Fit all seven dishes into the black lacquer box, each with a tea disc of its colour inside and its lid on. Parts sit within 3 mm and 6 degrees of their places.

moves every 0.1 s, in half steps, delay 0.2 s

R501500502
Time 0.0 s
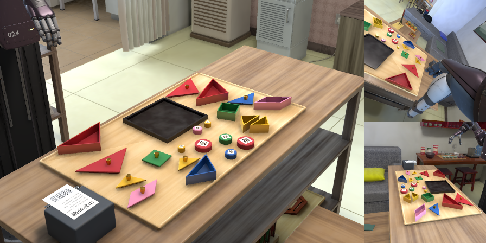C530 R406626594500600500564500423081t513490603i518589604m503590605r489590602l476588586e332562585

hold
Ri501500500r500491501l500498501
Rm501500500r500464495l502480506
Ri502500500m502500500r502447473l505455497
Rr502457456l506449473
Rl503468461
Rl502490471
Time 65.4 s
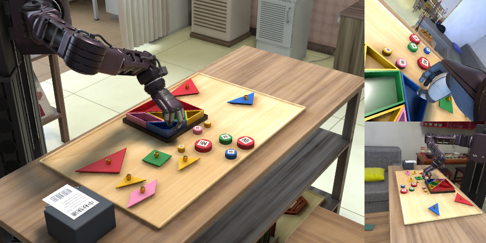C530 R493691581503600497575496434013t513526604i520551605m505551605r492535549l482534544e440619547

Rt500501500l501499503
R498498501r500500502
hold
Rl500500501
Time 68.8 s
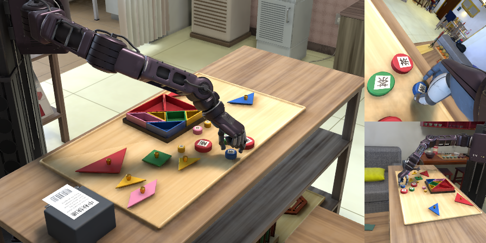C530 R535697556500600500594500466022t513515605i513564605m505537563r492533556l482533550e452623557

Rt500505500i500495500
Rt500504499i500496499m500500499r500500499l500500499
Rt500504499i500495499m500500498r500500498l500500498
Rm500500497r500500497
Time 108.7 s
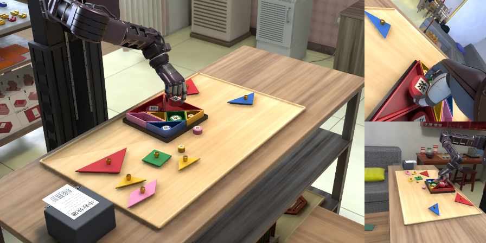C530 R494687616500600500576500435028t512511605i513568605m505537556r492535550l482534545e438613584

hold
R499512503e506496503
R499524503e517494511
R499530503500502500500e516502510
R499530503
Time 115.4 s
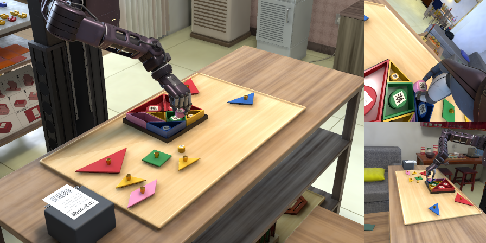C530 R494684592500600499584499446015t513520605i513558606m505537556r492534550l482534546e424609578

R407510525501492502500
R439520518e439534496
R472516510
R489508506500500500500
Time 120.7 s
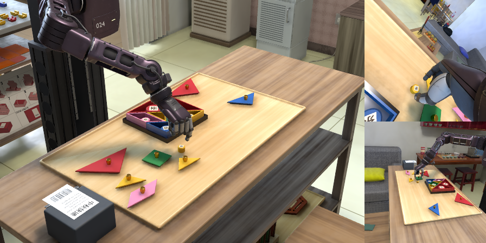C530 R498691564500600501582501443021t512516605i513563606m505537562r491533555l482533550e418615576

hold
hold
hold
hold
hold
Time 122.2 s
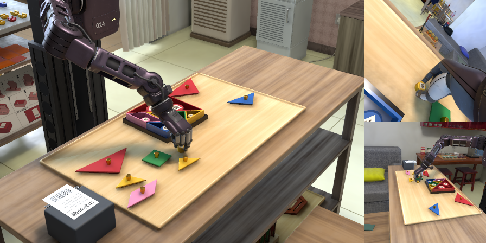C530 R498698563500600500582500443010t513523605i513554606m505537562r491533555l482533550e420621576

Rt500508498i501493498r500500497
Rm500500497l501500498
R501494502t500507499r500500498l500500498
R501474502
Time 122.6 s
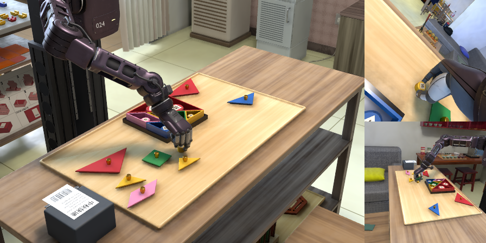C530 R498698563500600500582500443009t513523604i513553606m505537560r491533553l482533548e420621576

R498450505m500500498r500501498l500501498
R491432525498502501500
R480432549498504501500e473454496
R468454577500506500500
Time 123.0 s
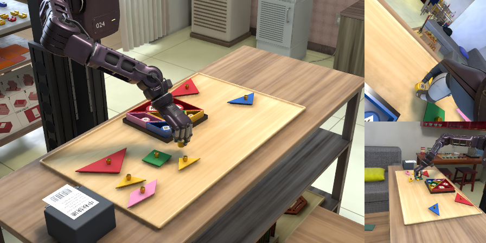C530 R498692563500600500582500443009t512523605i513553606m505537557r491534551l482534546e419618576

R458482598501508502500
R453496610501508502500
R453500610500508500500
R455500604500508500500e507506501
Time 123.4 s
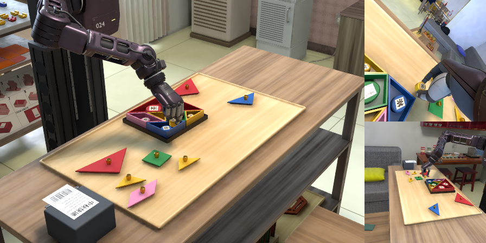C530 R492684579500600500579500439009t512523605i513553606m506537556r491534550l482534545e414613575

R462502592500506500500e517504502
R472512568501504502500e520512503
R482520543501504502500e517516502
R492516520
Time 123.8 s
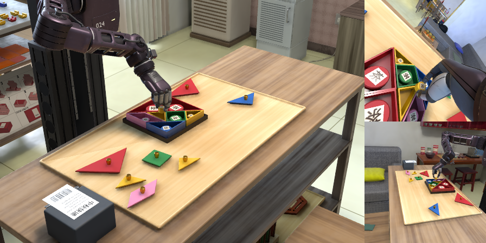C530 R484684596501600499576499435009t512523605i513553606m506537556r491534550l482534545e415614575

R497506508
hold
hold
hold
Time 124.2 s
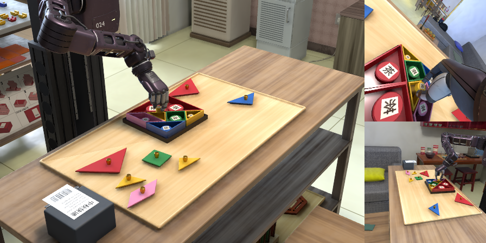C530 R481687602500600500575500434009t512523605i513553606m506537556r492534550l482534545e417616575

R501510502
R501518502
R501520502
R501514502
hold
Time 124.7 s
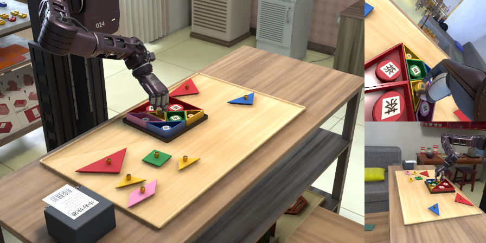C530 R481689602500600500575500434009t512523605i513553606m506537556r491534550l482534545e418617576

hold
hold
R500500500t501506499i500495499
R500502500t500502500i500498500
Rt500499500i500501500
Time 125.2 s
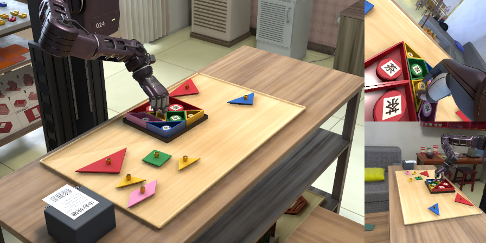C530 R482691602500600500575500434009t512523605i513553606m506537556r492534550l482534545e418619576

R499500503t500497500i500503500
Rt500496500i500504500
R499496503
R501486502
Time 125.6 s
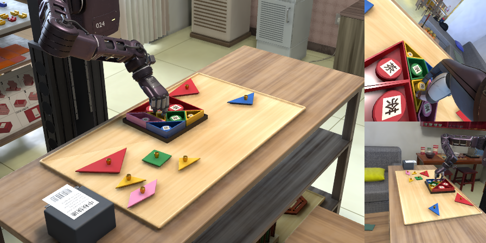C530 R481691602500600500575500434012t512521605i513555606m506537556r491534550l482534545e418619576

R501478502t500500499
R500482504t500501500m500500502r500500502l500500501
R500492504r500499503l500500502
Ri500500499l500500503
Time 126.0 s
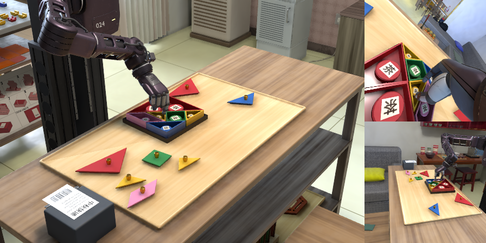C530 R482689602500600500575500434016t512519605i513558606m506537556r491534550l482534545e417618575

Rt500501500m500500502r500499502l500500501
Rr500500502l500500501
Rt500506500i500495500m500500504r500501503l501499503
Ri500496500r500501502
Rt500506500i500496500
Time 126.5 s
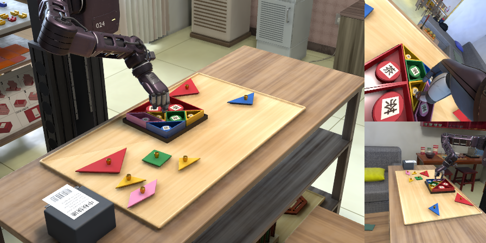C530 R482688602500600500575500434015t512520605i513558605m506537559r492533554l482534548e417617575

Rt500506500i500495500
Rt500506499
Rt500506500i500495500
Rt501505500i501495500
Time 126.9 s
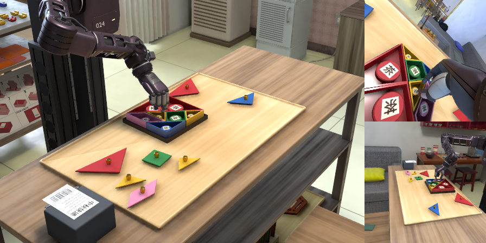C530 R482688602500600500575500434005t512527605i513553605m506537562r492534556l482533550e417617575

Rt500504500i500495500
Rt500505500i501495500
Rt500502500i501496500
R499502503500502500500t501506498i501494498m500500499r500500499l500500499
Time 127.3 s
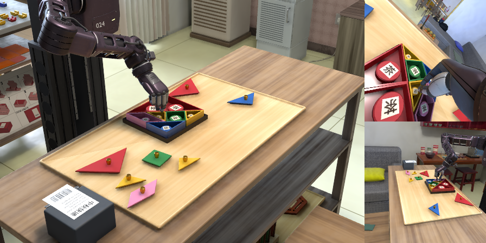C530 R481688602500600500575500434000t513533605i513547606m506537562r492534556l482533550e417617575

R497510504500506500500t501508497i501492497m500500497r500500497l500500498
R497518504500506500500t501507498i501494498
R497522504t500506498m500500497l500500498
R499522503m500500498r500500498l500500498e505510502
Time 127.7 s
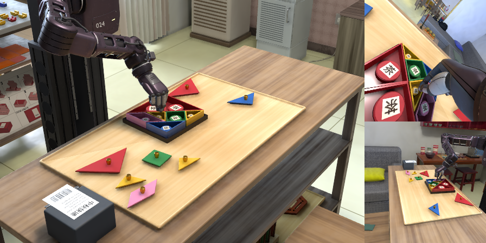C530 R481689602500600500574500433000t513536605i514544605m506537561r492534555l482533549e418618576

R499518503m500500498r500501498e505506502
R501510502i501495498l500501499
hold
Rt501506498i501493498m500500499r500500499l500501499
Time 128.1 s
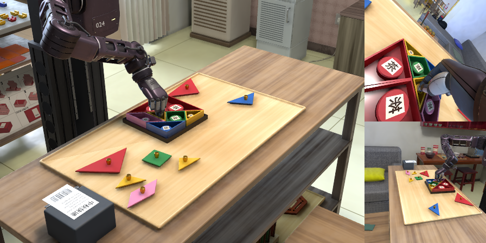C530 R481693602500600500573500432000t512536604i514544606m506537558r492534552l482533547e419620576

R503504501
R505502502t501506498m500500499
R505502502l501500499
R505502502
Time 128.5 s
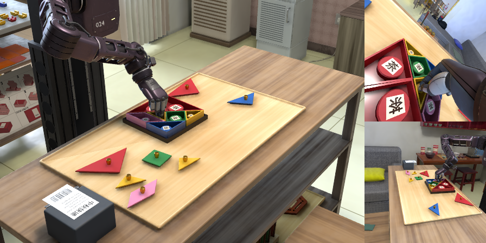C530 R481693602500600500573500432000t512537604i515545606m506537557r492535551l482534546e419620576

hold
R501494502
R500478500m500500501l500500501
R497468495
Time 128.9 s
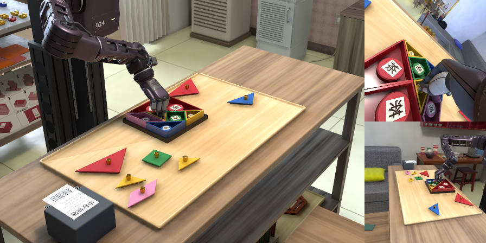C530 R482693602500600500573500432000t512537604i515544606m506537556r492534550l482534545e420620576

R493472486i500494498
R493484481
Rt501506498
R499498498r500500501
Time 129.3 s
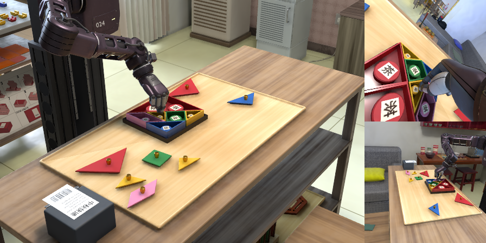C530 R482689601500600500573500432000t512536604i514544606m506537557r492534550l482534546e417618575

hold
Rt501505499i501495499l500499500
Rm500500501l500499501
Ri501496499
Rt501504499i501496499m500500501r500500501
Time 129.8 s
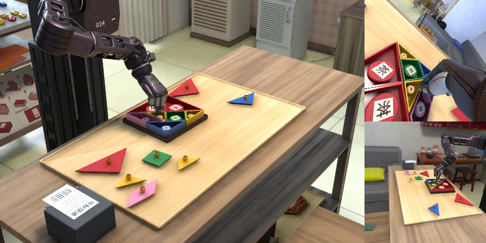C530 R481688599500600500573500432000t512535605i514544606m506537557r492534551l482534546e416617575

Ri501496499m500500501
Rt500503499i500497499m500500502r500500502l501500501
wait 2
Rt501503498l500500501
hold
Rt501505498i501497499
Rt501506498i501496498m500500499r500500499l500500499
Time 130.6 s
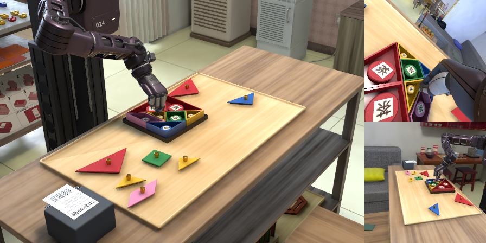C530 R481688599500600500573500432000t512534605i514543606m506537560r492534553l482533548e416617575

R503490494t501504498i501498499
R510476477500498500500t500496500i499507501m500500501r500500501l500500501
R522472446500496500500t500487500i498516501m500500503e478476498
R533484415500494500500t500485500i498519501e478478498
R543494392500492500500i499514499r500500501l500500501e486486498
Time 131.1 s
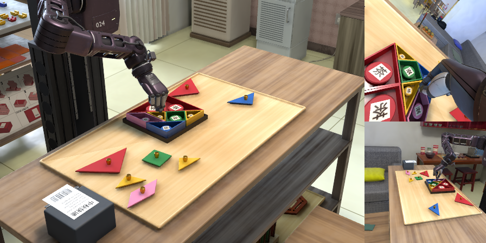C530 R482686597500600500573500432000t512533604i515542605m506537559r492534553l482533548e414616575

R547498381500490500500e496490500
R547498379499490498500r500499501e513496503
R547498379499490498500t501500500i499500500
R546502384497490499500i500499500
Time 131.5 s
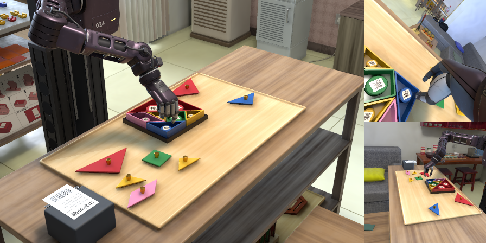C530 R489684580499600501576501435017t512519604i513560606m506537562r492534555l482533550e412612575

R541514393497492499500
R534526417497494499500t500501500i500499500
R521540453
R507538483
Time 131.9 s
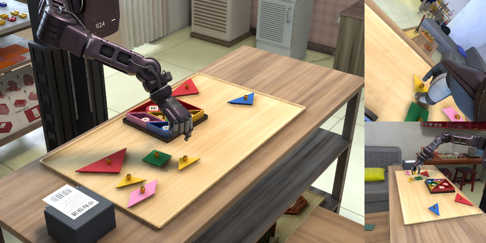C530 R499685553500600500581500441018t513518604i513560606m506537562r492533555l482533550e419614576

R501522497500500500500
hold
hold
hold
